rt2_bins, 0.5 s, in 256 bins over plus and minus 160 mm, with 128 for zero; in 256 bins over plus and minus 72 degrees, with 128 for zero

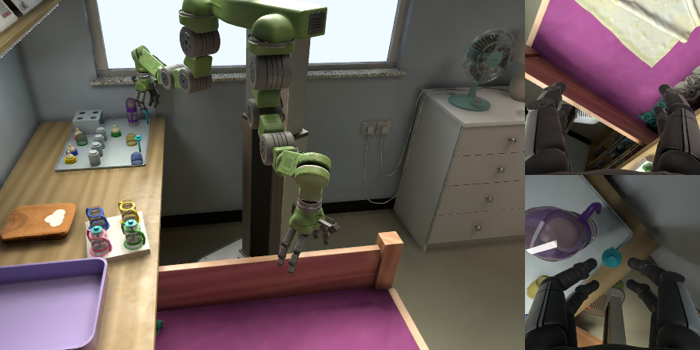R 81 -721 106, 0 0 -100, -96 -29 0, 42, tips 19 -29 147, 18 29 146, -18 29 147, -18 -29 147. L 253 568 195, 0 0 -100, 99 13 0, 126, tips 18 74 147, 18 -74 147, -18 -74 147, -18 74 147. Base. Camera 889 1141 977, -54 -64 -54, -78 63 3

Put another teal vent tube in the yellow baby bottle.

0 128 129 116 128 128 128 229 128 142 128 128 115 128 128 114 128 128 141 128 128 128 128 128 128 128 0 128 128 128 128 128 128 128 128 128 128 128 128 128 128 128
